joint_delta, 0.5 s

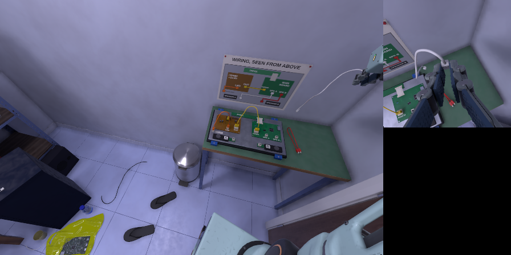R joints 12 18 3 90 2 32 -17, 691 -103 426, 64 -7 -77, 6 -99 14, 11. Torso joints 429. Base. Camera -15 174 739, 54 32 -78, 51 -86 0

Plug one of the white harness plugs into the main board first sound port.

R511484501486549533548489 B500500500
